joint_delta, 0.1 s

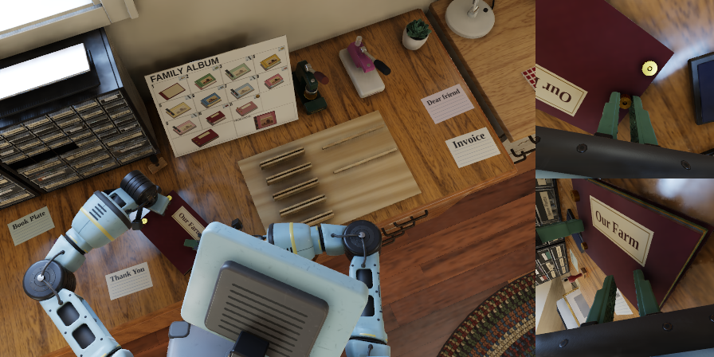R joints 115 11 -101 106 44 -36 -46, 453 171 50, 24 75 -61, -18 -58 -79, 24. L joints 120 47 -92 91 -92 86 -162, 569 284 42, 0 0 -100, 44 90 0, 14. Torso joints 305. Base. Camera 178 -44 1435, 32 -1 -95, -3 -100 0

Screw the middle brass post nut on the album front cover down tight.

R498497496495500499499501 L499500501500499501440495 B500500500
